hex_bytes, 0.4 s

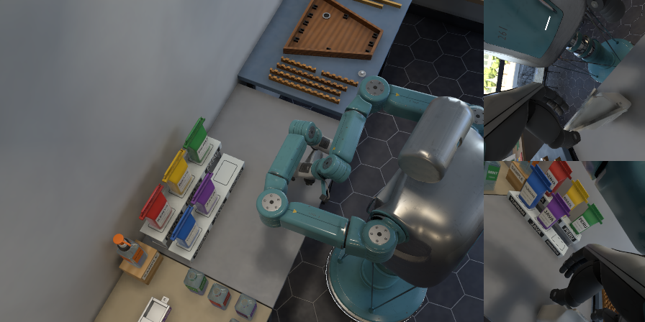R 111 1432 648, 6 99 12, -90 0 43, 36, tips 15 22 124, 21 72 125, 4 73 125. L 192 1469 793, -6 88 47, -93 -22 29, 47, tips 15 -16 124, 21 -77 126, 4 -77 125. Base. Camera 1641, -6 89 45, 100 6 0

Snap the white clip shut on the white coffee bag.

800800800800800800A038008008008008008008008008007FD7FE8DF821827814846800800800800800800800800800800800800
